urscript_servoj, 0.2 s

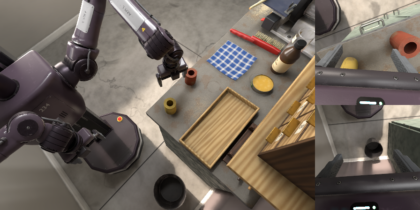R joints 131 12 -94 118 -73 37 -159, 306 31 136, 0 0 -100, 0 100 0, 110. L joints 13 132 -21 117 -70 33 85, 316 483 100, -6 4 -100, 42 91 1, 106. Torso joints 643. Camera 614 190 778, -35 21 -91, 71 70 -11
servoj([2.2879, 0.2029, -1.6361, 2.0603, -1.2786, 0.6513, -2.7807]) # right
rq_move(0) # right
servoj([0.2256, 2.3038, -0.3641, 2.0490, -1.2287, 0.5682, 1.4837]) # left
rq_move(9) # left
set_torso([0.643])

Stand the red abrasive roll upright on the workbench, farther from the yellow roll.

servoj([2.2876, 0.2037, -1.6361, 2.0609, -1.2784, 0.6512, -2.7804]) # right
servoj([0.1376, 2.3308, -0.3523, 1.9551, -1.2078, 0.5762, 1.2617]) # left
rq_move(54) # left
